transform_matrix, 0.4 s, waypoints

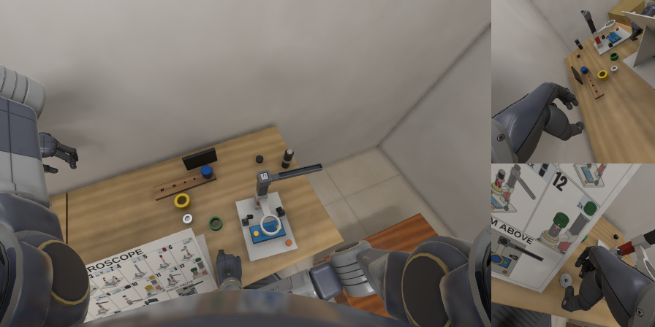R 147 68 37, 0 -1 -100, 98 22 0, 27, tips 16 18 107, 16 76 108, 6 43 75, -10 40 66, -21 39 60. L 402 532 302, 1 -1 -100, -44 90 -1, 34, tips 15 -22 124, 24 -71 126, 6 -71 125, -10 -40 66, -21 -39 60. Base. Head 0 60. Camera 99 3 854, 49 0 -87, 0 -100 0
right matrix: -0.221 0.975 0.003 0.147 0.975 0.221 -0.005 0.068 -0.006 0.002 -1.000 0.037; gripper: 0.027; thumb: 0.016 0.018 0.107; index: 0.016 0.076 0.108; middle: 0.006 0.043 0.075; ring: -0.010 0.040 0.066; little: -0.021 0.039 0.060
left matrix: -0.898 -0.441 0.008 0.402 -0.441 0.898 -0.007 0.532 -0.004 -0.010 -1.000 0.302; gripper: 0.034; thumb: 0.015 -0.022 0.124; index: 0.024 -0.071 0.126; middle: 0.006 -0.071 0.125; ring: -0.010 -0.040 0.066; little: -0.021 -0.039 0.060
base: 0.000 0.000 0.000
head: 0.001 1.052

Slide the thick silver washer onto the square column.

right matrix: -0.213 0.977 0.001 0.149 0.977 0.213 0.001 0.066 0.001 0.001 -1.000 -0.005; gripper: 0.028; thumb: 0.016 0.017 0.107; index: 0.016 0.077 0.108; little: -0.020 0.039 0.060
left matrix: -0.898 -0.440 0.008 0.402 -0.440 0.898 -0.007 0.529 -0.004 -0.010 -1.000 0.303; thumb: 0.014 -0.022 0.125; middle: 0.006 -0.072 0.125
head: 0.002 1.051
